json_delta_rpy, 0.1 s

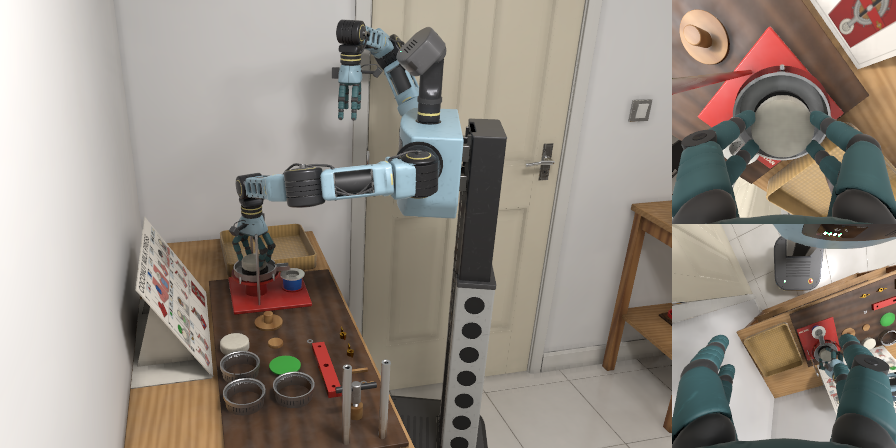R 281 -132 526, 0 0 -100, 0 100 0, 112, tips 19 -66 131, 19 66 131, -19 66 131, -19 -66 131. L 530 89 135, 0 0 -100, 91 -42 0, 54, tips 19 34 131, 19 -37 131, -19 -35 131, -19 33 131. Base. Camera 87 1698 967, 11 -91 -40, -99 -13 1

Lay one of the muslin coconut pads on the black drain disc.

{"left": {"position": {"x": -0.8, "y": 0.2, "z": -1.6}, "grip": 0.35}}
